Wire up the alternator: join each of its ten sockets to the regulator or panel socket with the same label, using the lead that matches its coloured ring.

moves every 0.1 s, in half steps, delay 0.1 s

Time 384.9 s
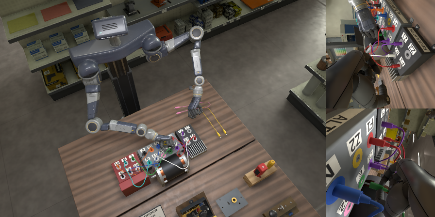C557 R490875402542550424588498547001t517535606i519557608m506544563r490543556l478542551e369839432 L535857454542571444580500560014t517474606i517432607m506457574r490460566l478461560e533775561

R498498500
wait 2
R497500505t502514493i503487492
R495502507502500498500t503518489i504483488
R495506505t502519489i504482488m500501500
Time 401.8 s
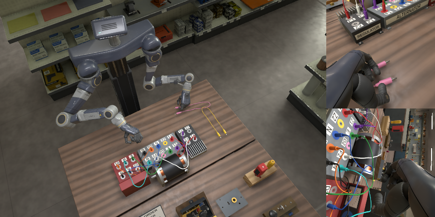C557 R435837397503571430600500504015t517526606i517568608m507543574r490540566l478539560e333818429 L503896499455589491481500598009t517471606i518435607m507457574r490460566l479461559e450863534

L503530504t500497500i500503501l501500500
L502520502t500497501i500504501m500500501
Lt500496500i500505500
L498504502i501505500
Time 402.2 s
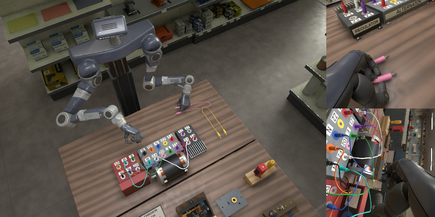C557 R435836397503571430600500504015t517526606i517568608m507543574r490540566l478539560e333817429 L503900499455589491481500598004t518467607i518439608m507457574r490460566l479461559e450863534

Lt500497500i501505500
Lt500501499i501502499r500500499
Lt500496497i501505497m500500498r500500498l500500498
Lt500491495i501509494m500500497r500500497l500500497
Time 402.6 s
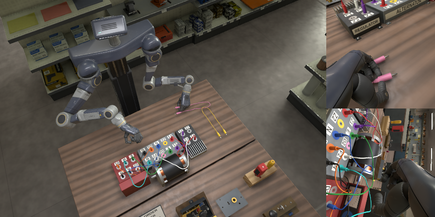C557 R435837397503571430600500504015t517526606i517568608m507543574r490540566l478539560e333818429 L503900499455589491481500598002t518467605i519442607m507457574r490460566l479461559e449863534

Lt501489495i502510495m500500497r500500497
L500498502i502511495m500500497r500500497l501500497
L504482501t501489495m500500497r500500497
L510462501t500491496i500509496m500500497r500500497l501499498
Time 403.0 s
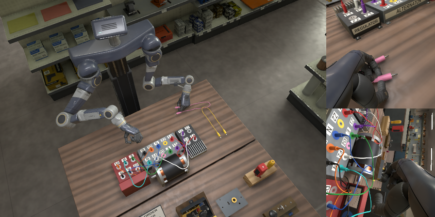C557 R435837397503571430600500504015t517526606i517568608m507543574r490540566l478539560e333818429 L504899499455589491481500598001t518465605i519443607m507457570r490460562l479461555e450863534

L518440499500500502500t500495498i500506498m500500497r500500497l500500498
L524420497499498506500t500496498i501504498m500500497l500500498
L534398495497498510500m500500497r500499497l500500498
L543384492496498515500t501495498i501506497m500500497l500499498
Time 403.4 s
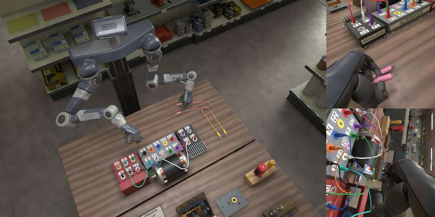C557 R435837397503571430600500504015t517526606i517568608m507543574r490540566l478539560e333818429 L509882498452587490480500598001t518466606i519442608m507456566r490460559l479461553e461864540

L551378491496496517500t501494497i501507496
L555378488496496517500t501493497i501508496m500499498r499499499l500499499e626474549
L557380486494496515500t501491496i502509495l500499499e627456555
L557380486494496515500t501490495i502510494m500499499r500499499e624440563
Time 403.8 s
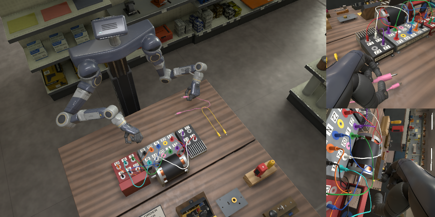C557 R436837397503571430600500504015t517526606i517568608m507543574r490540566l478539560e333817430 L520855495443581487478500598001t518465606i518443608m507456563r490459557l478459551e488858551

L555380486496494517500t501489494i502511493r500499499e620422566
L555380488496494517500t501489495r500498499l500499500e612406565
L555380488494494515500t501488495i502512494e601392559
L555380486494496515500e587396530
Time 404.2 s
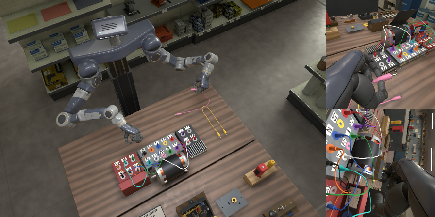C557 R436837397503571430600500504015t517526606i517568608m507543574r490540566l478539560e333818430 L534826491433573483475499597001t518465606i518443608m507455563r490457556l478458551e513838564

L553378487494496517500e574402506
L547376487494494515500e563402499
R496500501 L537374491496494513500e553406493
L525372494496496513500e544414482
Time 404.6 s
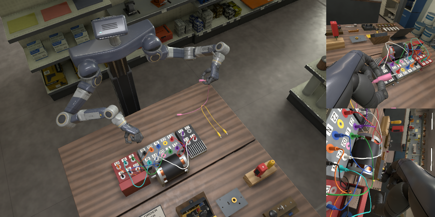C557 R436837397503571430600500504015t517526606i517568608m507543574r490540566l478539560e333818430 L543802489427565479472499596001t518465606i518443608m507455563r490457556l478458551e527816564

L512370496495498511500e537418477
L504368499495498511500e529418478
L500368500495496511500e523416479
L498370500495496511500e519414475
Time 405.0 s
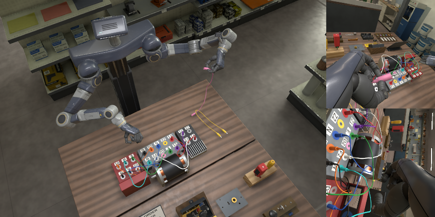C557 R436836397503571430600500504015t517526606i517568608m507543574r490540566l478539560e333817430 L545773488423558476470500595001t518465606i518443608m507455563r490457556l478458551e534798560

L496386501497498508500e513422476
L496406501499500506500e505430477
L496430501
L496450501
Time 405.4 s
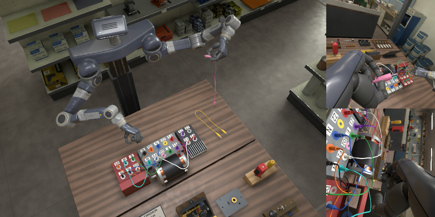C557 R435837397503571430600500504015t517526606i517568608m507543574r490540566l478539560e333818430 L545752488420554475469500595001t518465606i518443608m507455563r490457556l478458551e535782555

L496472503
Lt502490495i502510494
Lt501494497i501507496
Lt501495498i501506497
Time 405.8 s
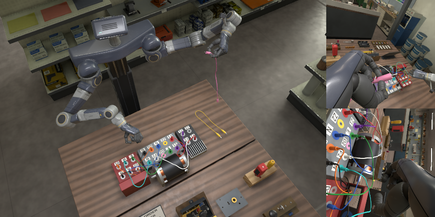C557 R436837397503571430600500504015t517526606i517568608m507543574r490540566l478539560e333818430 L545748488420554475470500595001t518465606i518443608m507455563r490457556l478458551e535779554

hold
L496498501
L494498499
hold
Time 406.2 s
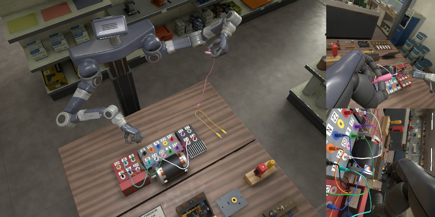C557 R436837397503571430600500504015t517526606i517568608m507543574r490540566l478539560e333818430 L544748488420554475469500595001t518466606i518443608m507455563r490457556l478458551e535780554

hold
L496498501
hold
hold
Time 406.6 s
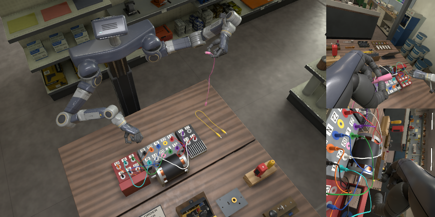C557 R436837397503571430600500504015t517526606i517568608m507543574r490540566l478539560e333818430 L544748487420554475469500595001t518466606i518443608m507455563r490457556l478458551e535780554

hold
hold
hold
hold
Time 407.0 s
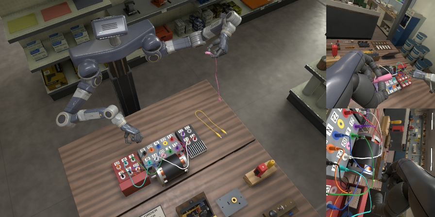C557 R436837397503571430600500504015t517526606i517568608m507543574r490540566l478539560e333818430 L544748487420554475470500595001t518466606i518443608m507455563r490457556l478458551e535780554

hold
hold
hold
hold
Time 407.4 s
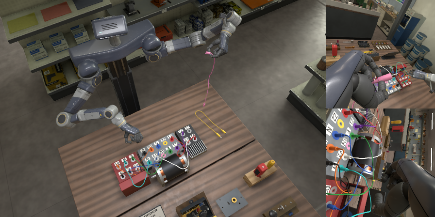C557 R436837397503571430600500504015t517526606i517568608m507543574r490540566l478539560e333818430 L544748487420554475469500595001t518466606i518443608m507455563r490457556l478458551e535780554

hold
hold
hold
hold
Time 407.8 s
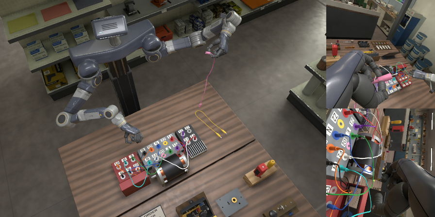C557 R436837397503571430600500504015t517526606i517568608m507543574r490540566l478539560e333818430 L544748487420554475470500595001t518466606i518443608m507455563r490457556l478458551e535780554

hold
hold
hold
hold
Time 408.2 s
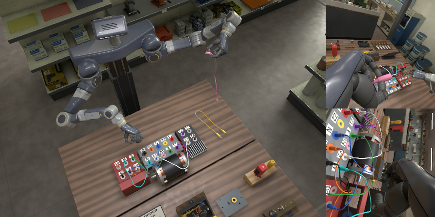C557 R436837397503571430600500504015t517526606i517568608m507543574r490540566l478539560e333818430 L544748487420554475469500595001t518466606i518443608m507455563r490457556l478458551e535780554

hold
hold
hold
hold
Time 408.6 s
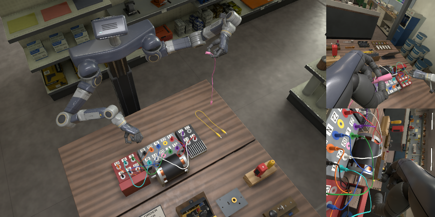C557 R436837397503571430600500504015t517526606i517568608m507543574r490540566l478539560e333818430 L544748487420554475469500595001t518466606i518443608m507455563r490457556l478458551e535780554

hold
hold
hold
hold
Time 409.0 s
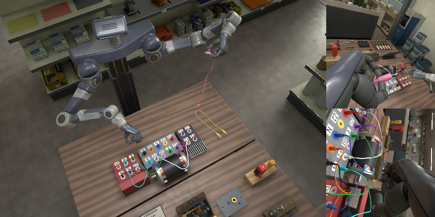C557 R436837397503571430600500504015t517526606i517568608m507543574r490540566l478539560e333818430 L544748487420554475469500595001t518466606i518443608m507455563r490457556l478458551e535780554

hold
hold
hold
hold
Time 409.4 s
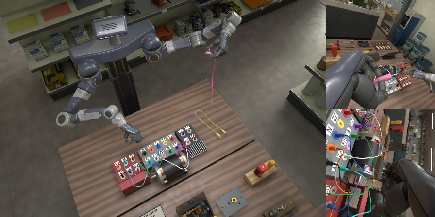C557 R436837397503571430600500504015t517526606i517568608m507543574r490540566l478539560e333818430 L544748487420554475469500595001t518466606i518443608m507455563r490457556l478458551e535780554

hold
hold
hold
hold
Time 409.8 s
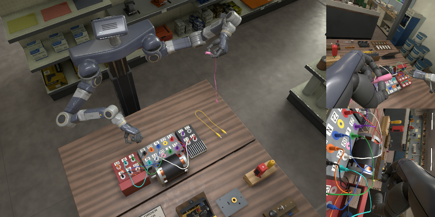C557 R436837397503571430600500504015t517526606i517568608m507543574r490540566l478539560e333818430 L544748487420554475469500595001t518466606i518443608m507455563r490457556l478458551e535780554

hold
R477508493 L478500501
R453520484 L456502500500502498500
R428534474500492500500 L429504498501508492500
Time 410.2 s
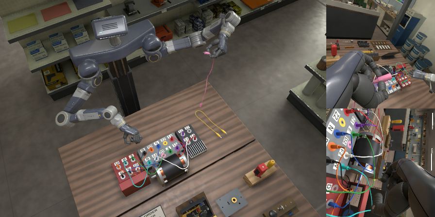C557 R431839395502571430600500504015t517526606i517568608m507543574r490540566l478539560e328819433 L540749487420555475470500595001t518466606i518443608m507455563r490457556l478458551e535782555

R411542468500482500500 L411506496502514488500e499518508
R413546470502476500500 L402508496504518485500e499510506
R428546474502474500500 L404508493504520483500t501493497i501507495e501502496
R440544476500474500500 L402508492503522481500t502492497i502508495e503496490
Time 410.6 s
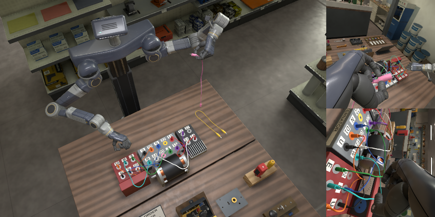C557 R414849389514572431598500520015t517526606i517568608m507543574r490540566l478539560e311811447 L520751487424564486482500598001t518466606i518443608m507455563r490457556l478458551e535785556

R459546483500478500500 L388510492503526477500t502490496i502509494e504496483
R479544491500482500500 L370512492501528476500t501492496i501508495e505486475
R492528499500488498500e501516506 L362512493498530474500t501491496i502509495e506478471
Re500504500 L360516495498530474500t501490495i502510494e507470461
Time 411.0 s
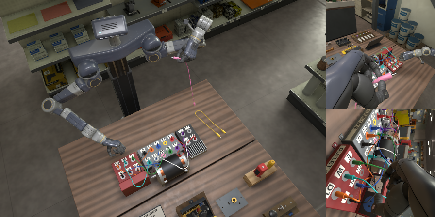C557 R409857386523571434595500532015t517526606i517568608m507543574r490540566l478539560e308811451 L494755485436577501503501600001t519466606i519443608m507455563r490457556l478458551e536782552

L364530495498530472500t501488494i502511493e506478443
L376550491496528472500i502512492e508500412
L400578490492526469500e505514423
L424602488489522465500
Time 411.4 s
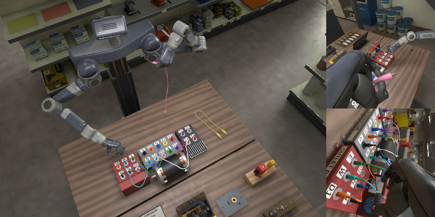C557 R409857387523571434595499533015t517526606i517568608m507543574r490540566l478539560e308810451 L468766483456589510524501597001t519465606i519443608m507455563r490457556l478458551e537780537

L442618490487522463500
L454626490485522464500
L462628487485520464500e503534475
Re502500498 L468626476483520464500e498530468
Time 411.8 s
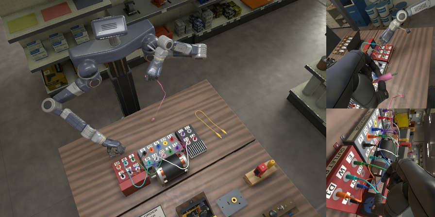C557 R409857387523571434594500533015t517526606i517568608m507543574r490540566l478539560e308810451 L458794480484599506540501592001t519465606i519443608m507455563r490457556l478458551e537786530

Re502500498 L481616452481522464500e494536454
L496604426477522465500
L511584404475520463500
L523568394473520463500
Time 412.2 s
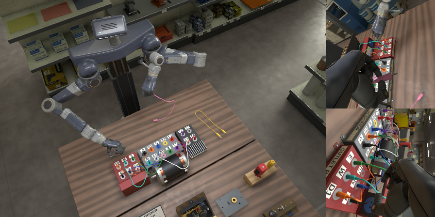C557 R409857387523571434595500533015t517526606i517568608m507543574r490540566l478539560e308810451 L457816465510599491555502584001t519465606i519443608m507455563r490457556l478458551e535792519

L531562387473522465500e490520471
L533560386471522466500e493522479
L535560386469522466500e489528477
L535560386467522468500e490538483
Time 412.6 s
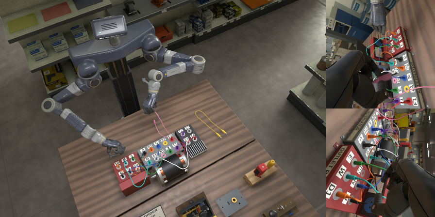C557 R409857387523571434594500533015t517526606i517568608m507543574r490540566l478539560e308810451 L464829439530590468569502572001t519465606i519443608m507455563r490457556l478458551e533797513

L536562384466520470500e488542486
L537562386464520471500e486546488
L539566388462522471500e482554490
L538574394464520473500
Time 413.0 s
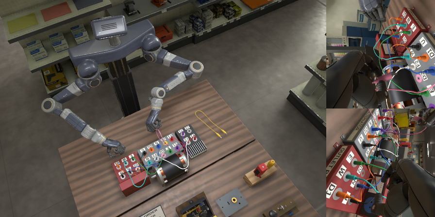C557 R409857387523571434594500533015t517526606i517568608m507543574r490540566l478539560e308810451 L471844410540568438582504558001t519465606i519443608m507455563r490457556l478458551e530807510

L536592410467518478500
L531608431473516484500
L524608458482510488500
L516596482489506493500
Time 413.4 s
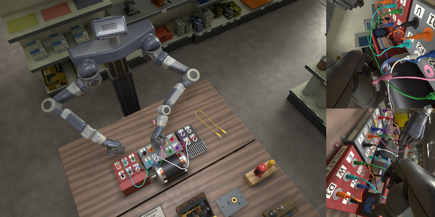C557 R409857387523571434594500533015t517526606i517568608m507543574r490540566l478539560e308810451 L476862397540553425587504549001t519465606i519443608m507455563r490457556l478458551e523824510

L511574492494502497500
L510552497t501492496i502508495
L506526499t501495498i501506497
hold
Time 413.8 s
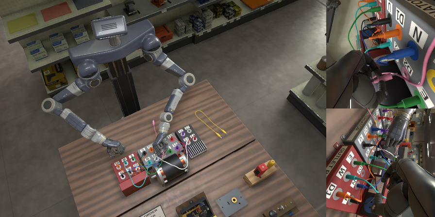C557 R409857387523571434594500533015t517526606i517568608m507543574r490540566l478539560e308810451 L477874395540550423588504548001t519466606i519443608m507455563r490457556l478458551e518833513

L503500504
hold
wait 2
R501498504 L502498502
R503498504 L505498503
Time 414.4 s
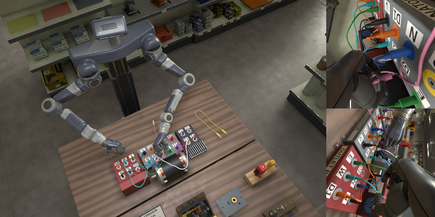C557 R409857387523571434594499533015t517526606i517568608m507543574r490540566l478539560e308810451 L477874395540550423588504548002t519466606i518443608m507455563r490457556l478458551e518833513

L505498503
hold
hold
L500488502501500494500
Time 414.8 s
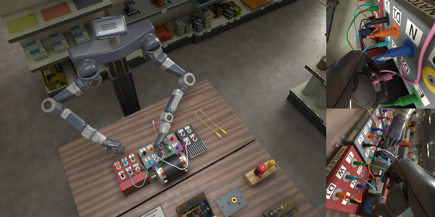C557 R409857387523571434594500533015t517526606i517568608m507543574r490540566l478539560e308810451 L478874395540551423588504548002t519466606i518443608m507455563r490457556l478458551e518833513

L502478500503500490500
L509484495
L519496489502500498500t499494497i501506497
L522502487
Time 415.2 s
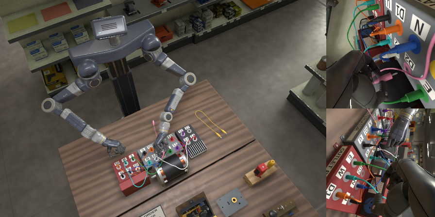C557 R409857387523571434594499533015t517526606i517568608m507543574r490540566l478539560e308810451 L479871394542550424588500548002t519466606i518443608m507455563r490457556l478458551e520828510

L520504487
L511510494
L504516499
L500520502
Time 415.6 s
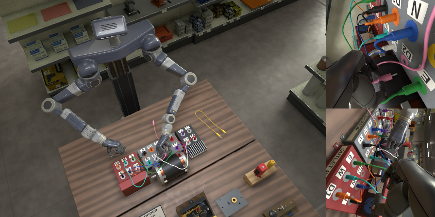C557 R409857387523571434594500533015t517526606i517568608m507543574r490540566l478539560e308810451 L482873392542550424588499548001t518466606i518443608m507455563r490457556l478458551e520827509

L498518502
L498512502t501493497i501507497
Lt501492496i501508496
Lt502490496i502509495
